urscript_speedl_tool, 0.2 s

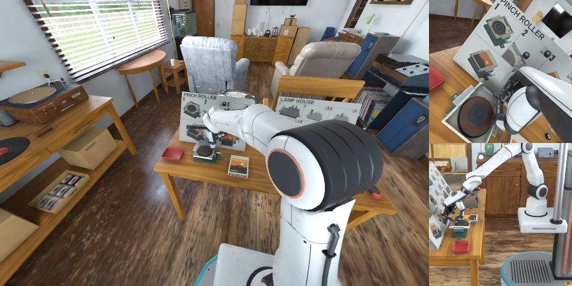R -6 585 617, 0 100 1, 7 -1 100, 4, tips 24 46 155, 25 82 157, 9 61 94, -14 57 84, -30 57 76. Camera 658, 0 69 73, 100 0 0

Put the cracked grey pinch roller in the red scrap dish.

speedl(in_tool([0.000, 0.001, -0.028, 0.00, 0.00, 0.00]), a=5)
rq_move(255)
set_thumb([0.000, 0.000, 0.000])
set_index([0.000, 0.000, 0.000])
set_middle([0.000, 0.005, -0.016])
set_ring([0.001, 0.003, -0.015])
set_little([-0.001, 0.002, -0.008])
